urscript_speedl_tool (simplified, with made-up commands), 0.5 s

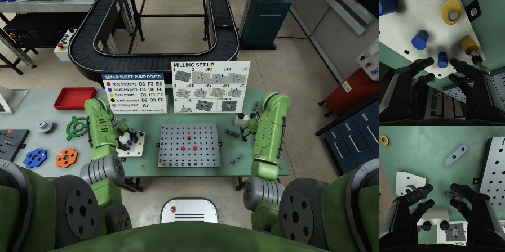R 299 688 339, 0 100 0, -100 0 0, 34, tips 18 -25 146, 18 25 147, -18 25 147, -18 -25 147. L -313 756 331, 26 94 -22, 64 0 77, 31, tips 18 23 147, 18 -24 146, -18 -23 147, -18 23 146. Base. Head 0 60. Camera 809, 0 87 50, 100 0 0

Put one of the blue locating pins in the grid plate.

right: speedl(in_tool([0.000, 0.000, 0.000, 0.00, 0.00, 0.00]), a=5)
right: rq_move(186)
right: set_thumb([0.000, 0.000, 0.000])
right: set_index([0.000, 0.000, 0.000])
right: set_middle([0.000, 0.000, 0.000])
right: set_ring([0.000, 0.000, 0.000])
left: speedl(in_tool([-0.001, 0.004, 0.002, 0.00, 0.00, 0.00]), a=5)
left: rq_move(204)
left: set_thumb([0.000, -0.010, 0.000])
left: set_index([0.000, 0.010, 0.000])
left: set_middle([0.000, 0.010, 0.000])
left: set_ring([0.000, -0.009, 0.000])
set_base([0.000, 0.000, 0.000])
set_head([0.00, 0.00])
